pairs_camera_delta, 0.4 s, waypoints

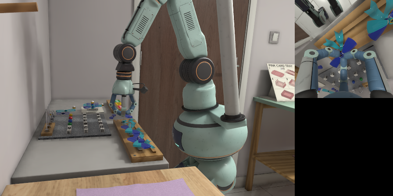R -101 72 973, -5 98 18, -76 8 -64, 7, tips 0 -19 133, 6 4 133, -7 4 133. Base. Camera 314, 4 -98 -19

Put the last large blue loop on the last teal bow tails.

position x=-1 y=+17 z=+3 rotation rx=+0.0 ry=+0.4 rz=+0.1 grip=-7 thumb thumb_x=+0 thumb_y=+2 thumb_z=-1 index index_x=-2 index_y=-2 index_z=-1 middle middle_x=+2 middle_y=-1 middle_z=-1 | base forward=+0 left=+0 turn_left=+0.0
